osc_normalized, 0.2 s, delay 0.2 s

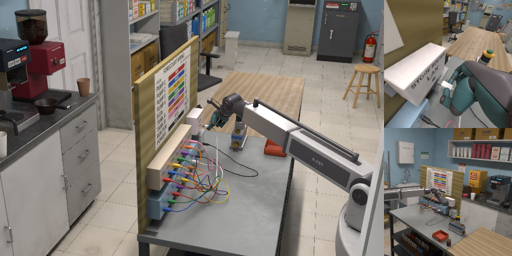R 730 -491 180, 48 13 -87, 12 -99 -8, 0, tips 19 35 105, 19 59 104, 7 33 70, -8 29 63, -17 31 56. Base. Camera 292 1409 1028, 24 -89 -40, -96 -27 2

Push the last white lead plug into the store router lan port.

[0.038, 0.003, 0.007, 0.018, 0.025, -0.035, 1.00, 0.000, 0.000, 0.000, 0.000, 0.000, 0.000, 0.000, 0.000, 0.000, 0.000, 0.000, 0.000, 0.000, 0.000, 0.000, 0.000, 0.000, 0.000]
